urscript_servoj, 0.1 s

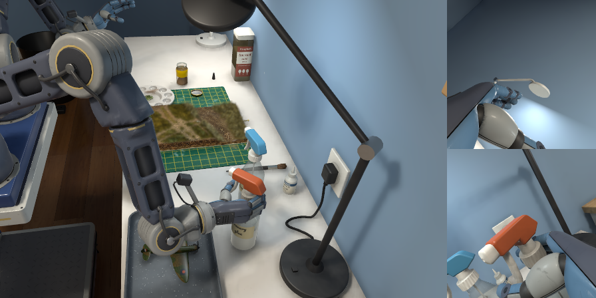R joints 20 58 -18 104 -48 -83 110, 781 -290 895, 55 82 -12, 83 -56 0, 44, tips 13 10 104, 17 67 105, 3 66 105, -10 66 102. L joints 95 48 34 134 118 88 -112, 536 441 1039, 89 -42 17, -33 -86 -38, 81, tips 13 10 103, 18 -89 104, 3 -89 105, -11 -90 102. Torso joints 485. Camera 588 -832 1458, 19 76 -63, 98 -20 5
servoj([0.3420, 1.0134, -0.3074, 1.8196, -0.8391, -1.4500, 1.9172]) # right
rq_move(116) # right
set_thumb([0.013, 0.010, 0.104]) # right
set_index([0.017, 0.067, 0.105]) # right
set_middle([0.003, 0.066, 0.105]) # right
set_ring([-0.010, 0.066, 0.102]) # right
servoj([1.6636, 0.8328, 0.5944, 2.3455, 2.0635, 1.5431, -1.9535]) # left
rq_move(0) # left
set_thumb([0.013, 0.010, 0.103]) # left
set_index([0.018, -0.089, 0.104]) # left
set_middle([0.003, -0.089, 0.105]) # left
set_ring([-0.011, -0.090, 0.102]) # left
set_torso([0.485])

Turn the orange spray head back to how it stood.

servoj([0.3170, 0.9837, -0.2766, 1.8997, -0.6774, -1.4021, 1.8505]) # right
rq_move(164) # right
set_thumb([0.013, 0.014, 0.104]) # right
set_index([0.017, 0.065, 0.105]) # right
set_ring([-0.010, 0.064, 0.102]) # right
